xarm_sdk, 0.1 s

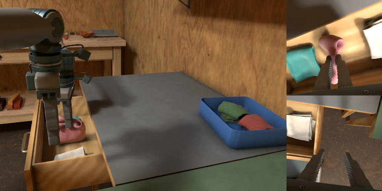R 539 -362 892, 0 0 -100, -1 -100 0, 52. L 583 -32 753, 2 12 -99, -21 -97 -12, 12. Base. Camera 566 -939 1203, 31 88 -35, 95 -32 3
right.set_servo_cartesian([539.4, -361.9, 891.9, -179.9, 0.3, -0.3])
right.set_gripper_position(346)
left.set_servo_cartesian([583.0, -31.8, 753.4, -173.1, 0.2, -12.2])
left.set_gripper_position(80)
base.move(0.0, 0.0, 0.0)

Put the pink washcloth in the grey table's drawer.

left.set_servo_cartesian([590.5, -46.0, 745.4, -172.6, 0.0, -12.2])
left.set_gripper_position(58)
base.move(0.2, -0.1, 0.0)
